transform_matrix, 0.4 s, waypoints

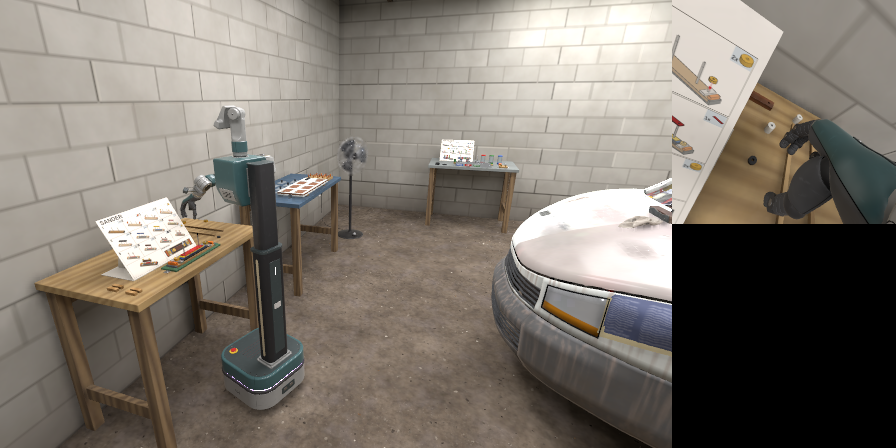R 427 94 139, -1 7 -100, 98 17 0, 61, tips 15 10 124, 23 88 125, 6 86 125, -10 40 66, -21 39 59. Base. Camera -1401 1120 768, 58 -75 -33, -79 -61 0
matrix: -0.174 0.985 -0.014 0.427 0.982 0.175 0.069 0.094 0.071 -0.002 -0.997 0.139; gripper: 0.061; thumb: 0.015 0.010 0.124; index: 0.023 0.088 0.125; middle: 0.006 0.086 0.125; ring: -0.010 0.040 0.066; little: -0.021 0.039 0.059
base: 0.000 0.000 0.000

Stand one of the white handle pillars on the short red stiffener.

matrix: -0.421 0.907 -0.010 0.527 0.906 0.421 0.038 0.095 0.038 0.007 -0.999 0.119; gripper: 0.033; thumb: 0.015 0.022 0.125; index: 0.023 0.073 0.125; middle: 0.006 0.072 0.125; ring: -0.010 0.041 0.064
base: 0.000 0.000 0.001
